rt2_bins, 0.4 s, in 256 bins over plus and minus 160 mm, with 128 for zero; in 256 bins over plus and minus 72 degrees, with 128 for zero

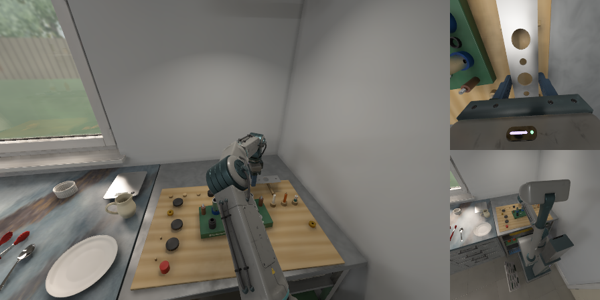R 677 -99 984, 0 0 -100, 100 -4 0, 56. Base. Camera 15 137 1538, 87 -13 -48, -14 -99 0

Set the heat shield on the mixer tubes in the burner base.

0 83 169 165 128 122 132 150 128 128 128
